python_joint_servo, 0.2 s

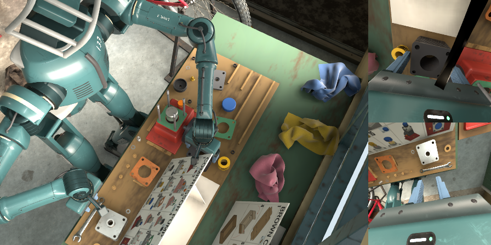R joints 94 86 -84 133 -82 97 -131, 303 -329 217, -1 0 -100, -2 -100 0, 32. L joints 90 12 -108 76 94 -72 -29, 500 26 75, 0 0 -100, -100 4 0, 93. Torso joints 386. Base. Camera 750 -527 1696, -20 35 -91, 87 48 -1
right.servo_j([1.638, 1.504, -1.464, 2.329, -1.438, 1.696, -2.289])
right.gripper.move(0.032)
left.servo_j([1.564, 0.208, -1.886, 1.334, 1.644, -1.263, -0.501])
left.gripper.move(0.093)
torso.move(0.386)
base.move(0.000, 0.000, 0.000)

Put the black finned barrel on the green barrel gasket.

left.servo_j([1.564, 0.208, -1.886, 1.335, 1.644, -1.263, -0.500])
left.gripper.move(0.053)
